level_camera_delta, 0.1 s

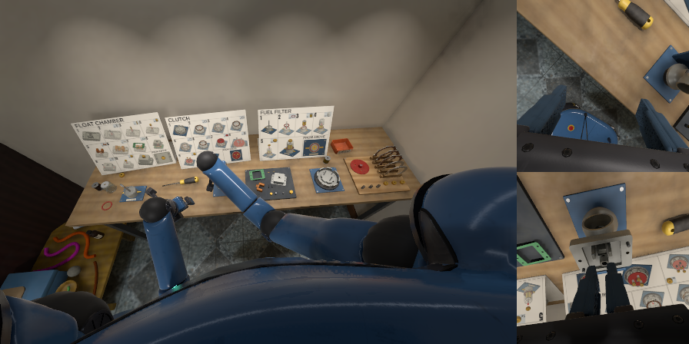R -187 697 448, -4 92 40, -100 0 -9, 14. L -324 690 258, -11 93 36, 80 -13 58, 94. Base. Camera 864, 0 84 54, 100 0 0

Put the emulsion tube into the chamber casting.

R532493489498500500506 L500500500 B500500500
